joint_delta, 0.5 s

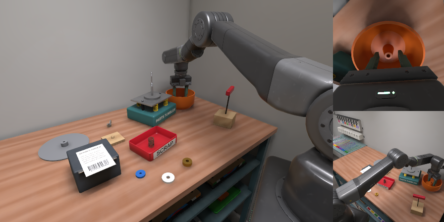R joints 35 81 22 -1 77 11, 648 -488 52, -1 -1 -100, -71 -70 1, 54. Torso joints 504. Base. Camera 183 348 402, 50 -76 -42, -83 -56 0

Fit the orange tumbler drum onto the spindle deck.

R500501498500502500446 B500500500
